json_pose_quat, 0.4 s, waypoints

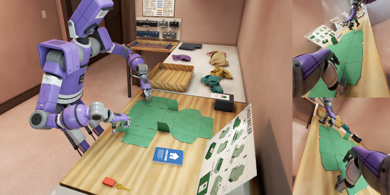R 415 -204 25, 10 14 -98, 56 81 18, 30, tips 15 16 107, 16 78 108, 6 44 74, -10 40 66. L 413 168 25, 10 -14 -98, -57 80 -18, 30, tips 16 -16 107, 16 -78 108, 6 -44 74, -10 -40 66. Base. Camera 843 -1032 701, -29 84 -46, 94 33 -1
{"right": {"position": [0.415, -0.204, 0.025], "rotation": [0.028, 0.299, 0.950, 0.083], "gripper": 0.030, "thumb": [0.015, 0.016, 0.107], "index": [0.016, 0.078, 0.108], "middle": [0.006, 0.044, 0.074], "ring": [-0.010, 0.040, 0.066]}, "left": {"position": [0.413, 0.168, 0.025], "rotation": [0.028, -0.301, 0.950, -0.084], "gripper": 0.030, "thumb": [0.016, -0.016, 0.107], "index": [0.016, -0.078, 0.108], "middle": [0.006, -0.044, 0.074], "ring": [-0.010, -0.040, 0.066]}, "base": [0.000, 0.000, 0.000]}

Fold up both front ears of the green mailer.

{"right": {"position": [0.417, -0.199, 0.018], "rotation": [0.026, 0.298, 0.951, 0.082], "gripper": 0.031, "thumb": [0.015, 0.015, 0.106], "middle": [0.006, 0.044, 0.075]}, "left": {"position": [0.414, 0.172, 0.018], "rotation": [0.027, -0.303, 0.949, -0.084], "gripper": 0.031, "thumb": [0.015, -0.015, 0.106], "index": [0.015, -0.078, 0.107], "middle": [0.006, -0.044, 0.075]}, "base": [-0.001, 0.000, 0.000]}
